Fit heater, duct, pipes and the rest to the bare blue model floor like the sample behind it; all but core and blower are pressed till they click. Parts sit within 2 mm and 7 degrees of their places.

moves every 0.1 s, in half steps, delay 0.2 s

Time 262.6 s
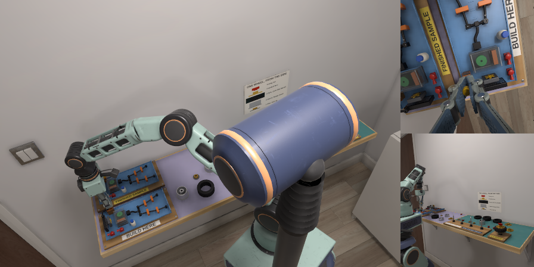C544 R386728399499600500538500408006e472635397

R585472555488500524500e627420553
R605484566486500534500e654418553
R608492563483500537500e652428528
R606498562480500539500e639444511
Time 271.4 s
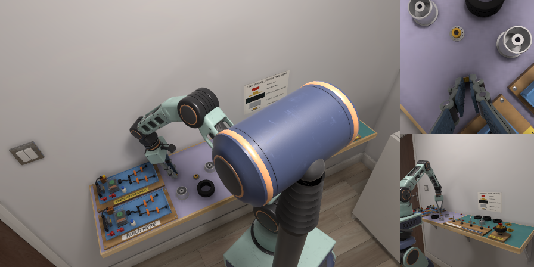C544 R444745443526596497489500401011e486627406

hold
hold
R500496500
R500484500
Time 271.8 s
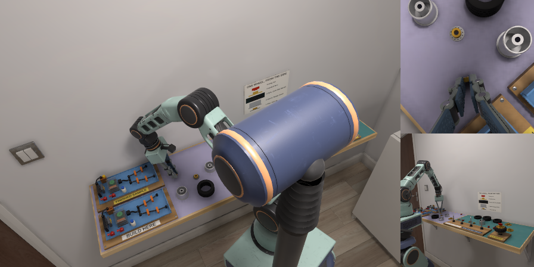C544 R444745443526596497489500401010e486627406

R500468500501500502500
R500456500501504506500
R502454499501508513500
R506466499504516526500
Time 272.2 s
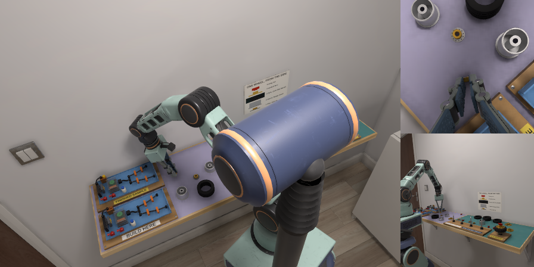C544 R444741443525597498489501401010e489624404

R508478500507522539500
R509486498510526546500
R507488498512526546500
R507494498514526544500
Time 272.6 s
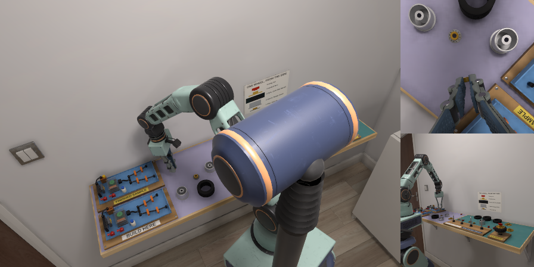C544 R445734443503600500476501403010e503612399

R507500498516524543500
R507508496519524542500
R505512495521526540500
R505516495522526538500
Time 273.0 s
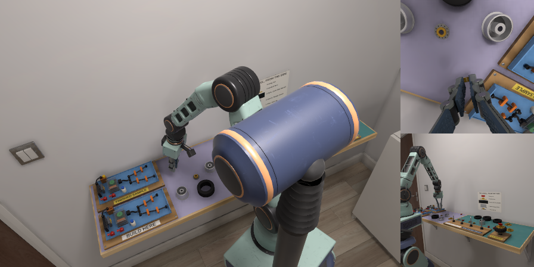C544 R446733443471595514458500409010e515604393

R505518497522524536500
R504530499516516527500
R500542500507508512500
R498542501503502505500
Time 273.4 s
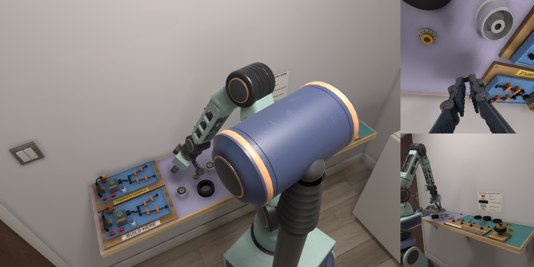C544 R448737442451580535442500419010e521606399

R498532500
R500516500500500500500
hold
R500502500
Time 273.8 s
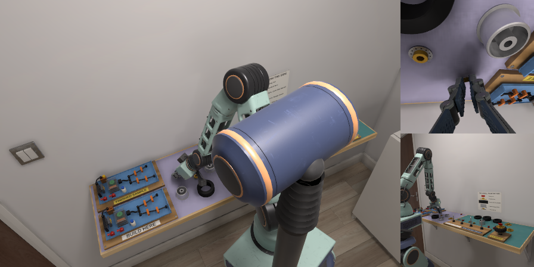C544 R448745442449577538440500420010e518611406

hold
hold
R500502500500500500513
hold
hold
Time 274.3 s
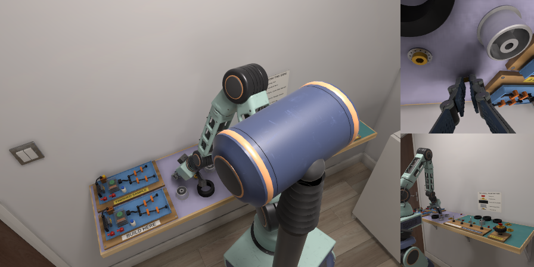C544 R448745442449577538440500420011e518611406

hold
hold
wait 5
R500492500
R500478500
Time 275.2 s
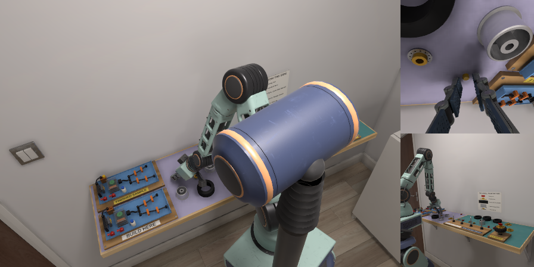C544 R448745442449577538440500420024e518611406

R500462500499500498500
R500450500497500495500
R500454502493500488500
R497472503488500483500
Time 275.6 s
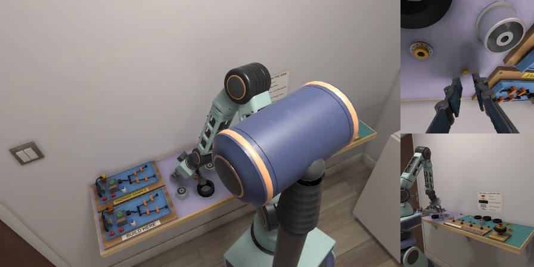C544 R448739442450578537440500420024e521605398

R493482504482500479500
R493486504481500477500
R486482507476500470500e437506464
R483484512472500462500
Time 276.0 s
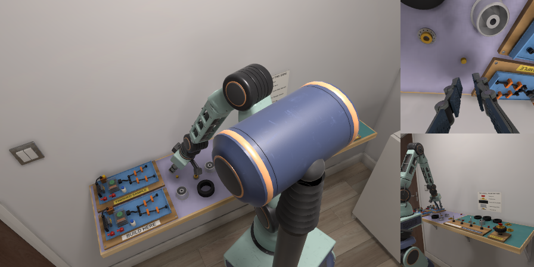C544 R447733442461587529440499420024e514602386

R483490521473500459500
R481496520474500461500
R485500513479502468500
R489500510485502478500
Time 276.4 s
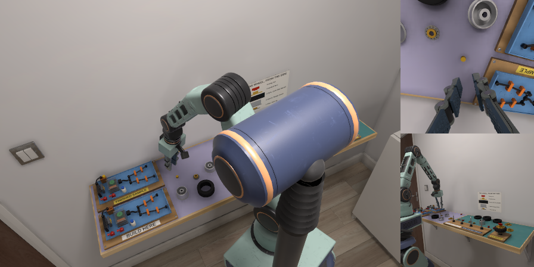C544 R443730445486599510441500419024e499609389

R495500505492500490500
hold
hold
R507506489500484500500
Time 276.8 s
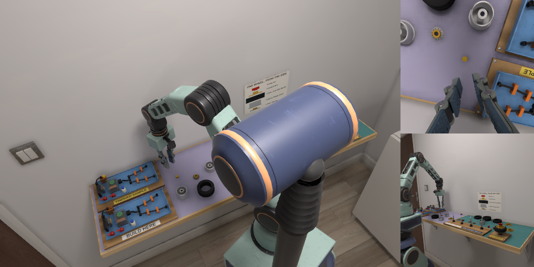C544 R441730447500600500440500420024e493614393

R512512482500468500500
R515514481500464500500
R512512484500470500500
R506510491500482500500
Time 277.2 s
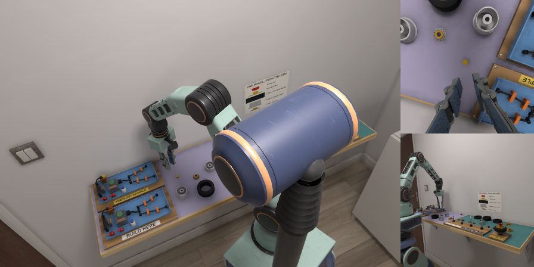C544 R443732445500600500453500412024e495613393

R503504497
hold
hold
R507514498
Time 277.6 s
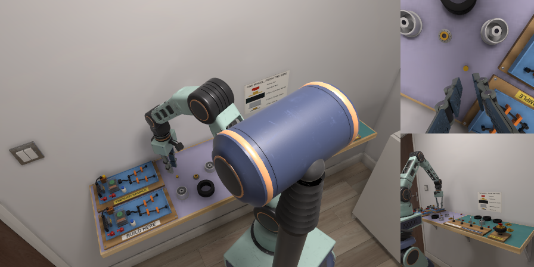C544 R444733443500600500463500407024e496612393

R514532495
R514544493
R509548496
R504540499
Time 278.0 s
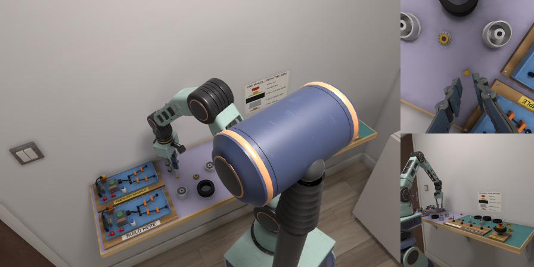C544 R446739442500600500463500407024e495613394

R502532499
R500516498
hold
hold
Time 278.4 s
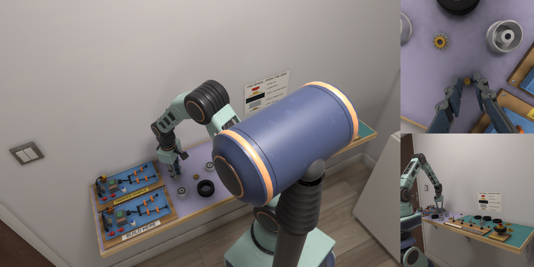C544 R447746442500600500463500407023e493616396

R500500500500500500476
hold
hold
hold
hold
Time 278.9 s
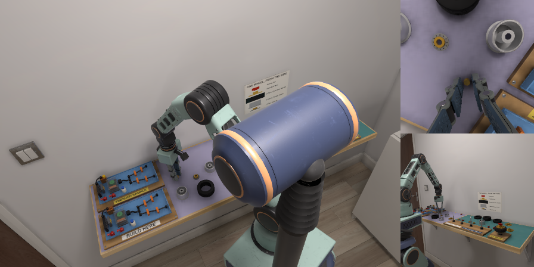C544 R447746442500600500463500407012e493616396

hold
R500494502
R500472502
R498442500
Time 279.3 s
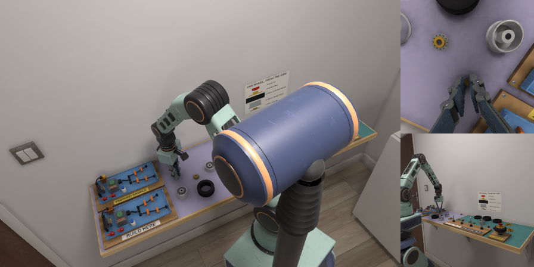C544 R447746442500600500463500407011e493616396

R493412494
R480400487500496500500
R447426463498484500500
R414464440498472500500
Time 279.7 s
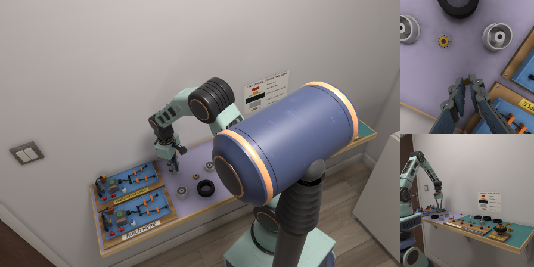C544 R446731441500600501463500407011e498609390

R394490429500464498500
R392498427500458500500
R394502427500454500500
R395504430500454502500
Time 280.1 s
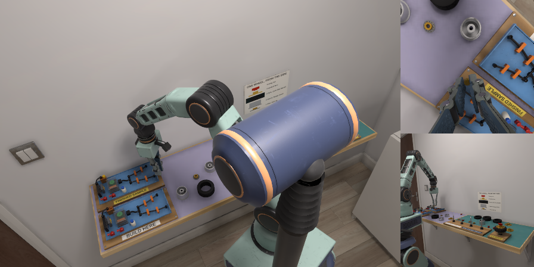C544 R427723428500600500485500401011e491612386

R392508427500454502500
R394512427500456502500
R403516434500462502500
R414516440500470502500
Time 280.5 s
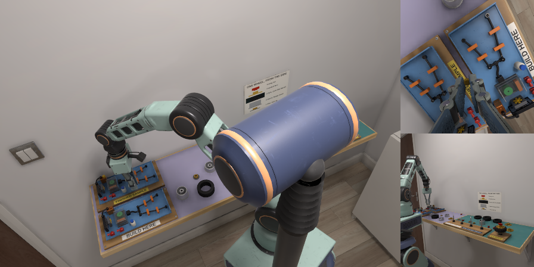C544 R404725412501600500520500402011e478621385

R435518456500482502500
R458520471500492502500
R480514487
hold
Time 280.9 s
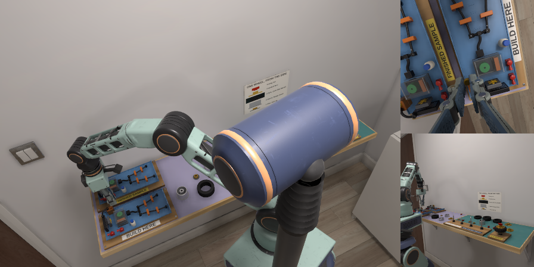C544 R387728400501600500538500407011e468631382

hold
hold
hold
R500504500
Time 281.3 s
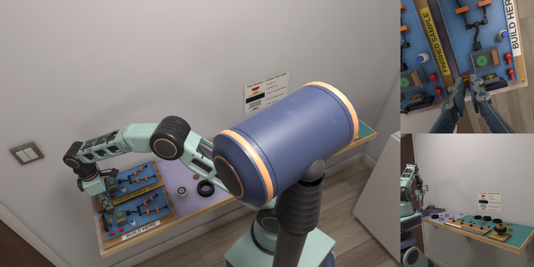C544 R386730399500600500538500408011e468632382

R500508500
R500510500
R500510500
R500508500
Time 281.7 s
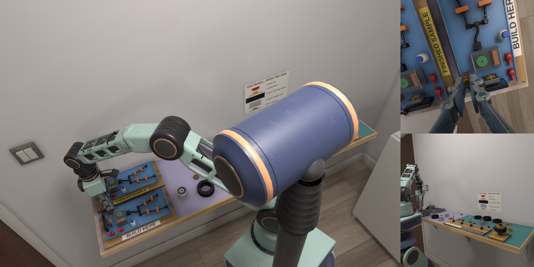C544 R386731399500600500538500408011e467632382

R500508500
R502504499
R504502499
R501500502
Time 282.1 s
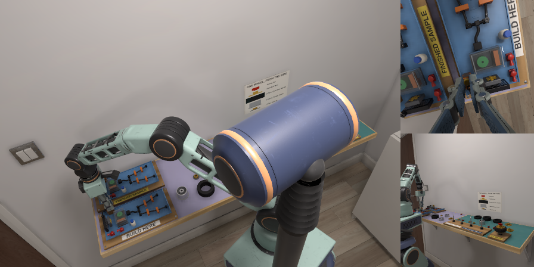C544 R386732399500600500538500408011e467632382

R499500506
R496500501
R497502497
R501504496
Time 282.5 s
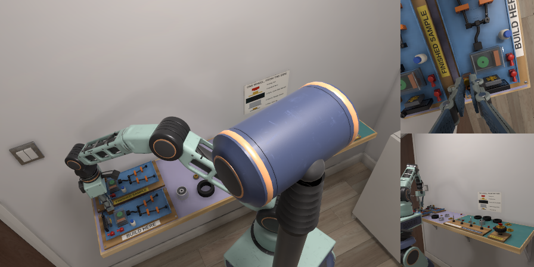C544 R386732399500600500538499408011e467633383

R502508499
R502514500
R502520500499500498500
hold
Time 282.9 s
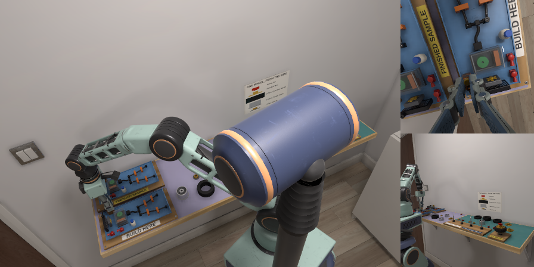C544 R386733399499600500538500408011e467633382

hold
R502512500
R500508500
hold
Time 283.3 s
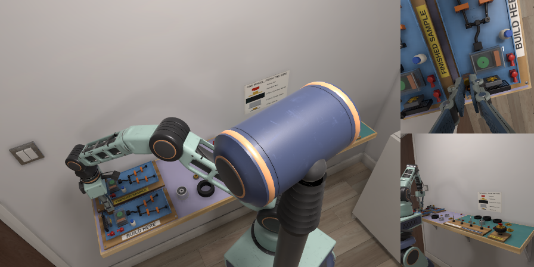C544 R386733399500600500538500408011e466633382

R500506500500500500500
hold
hold
R500500500
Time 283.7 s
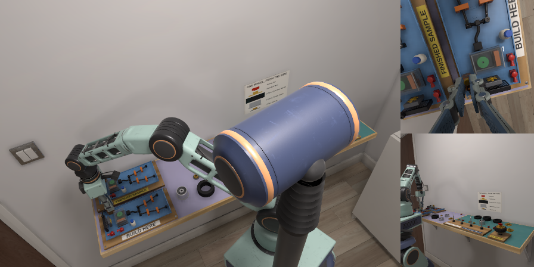C544 R386733399500600500538500408011e466633382

hold
hold
hold
R500502500500500500510
R500502500500500500509
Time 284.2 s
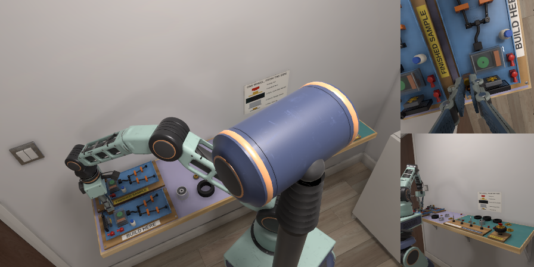C544 R386733399500600500538500408011e466633382

R500500500
hold
R500492500
R502474500
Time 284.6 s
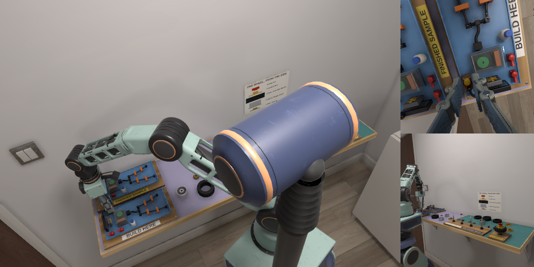C544 R386733399500600500538500408020e466633382

R511450496
R529424490
R538424487
R525456492
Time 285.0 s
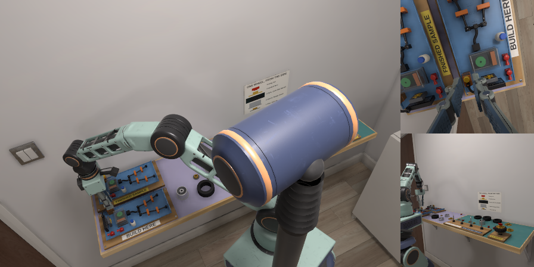C544 R389723398500600500538500408020e471627381

hold
hold
hold
R527460492500500500540
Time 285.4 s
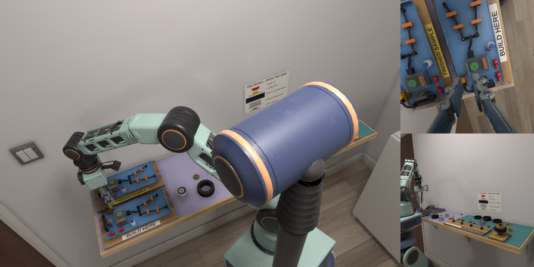C544 R392718397500600500538500408020e474623380

R551428483500500500540
R556432482500500500540
R540464487499500498540
R520488494499500498540
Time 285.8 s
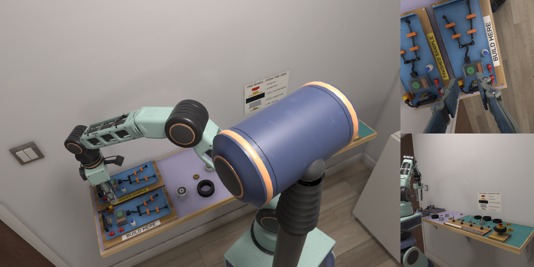C544 R400706395499600500538500408047e483614377

R507496498500500500540
R500500498500500500540
R498500500500500498540
R498500501500500498535
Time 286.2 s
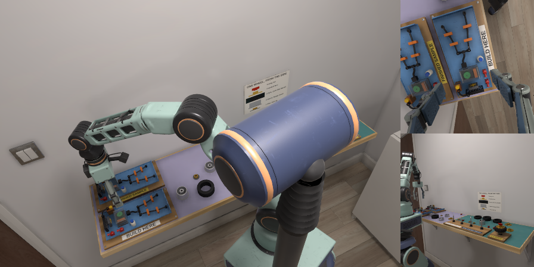C544 R403705394500600500538500408103e486612377

R500502500
hold
hold
hold
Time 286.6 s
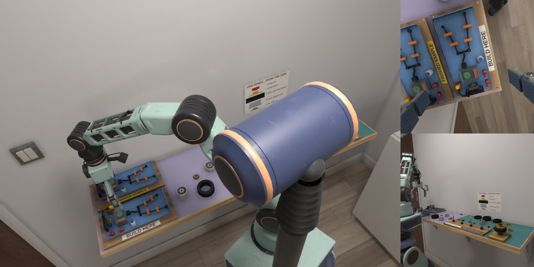C544 R403705394501600500538500408138e486612377

hold
hold
hold
hold
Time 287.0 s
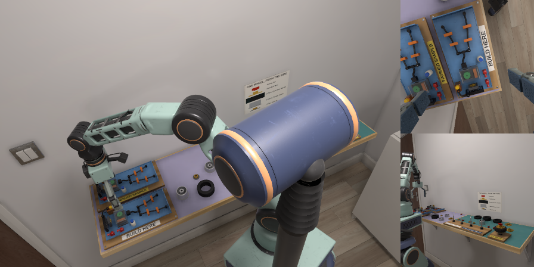C544 R403705394501600500538500408138e486612377

hold
hold
hold
hold
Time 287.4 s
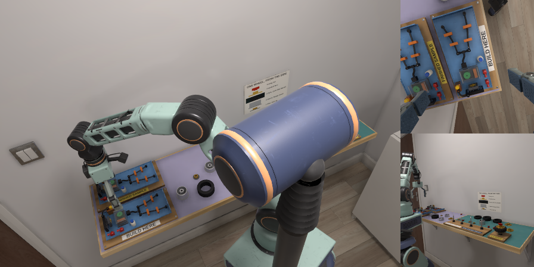C544 R403705394501600500538500408138e486612377

done
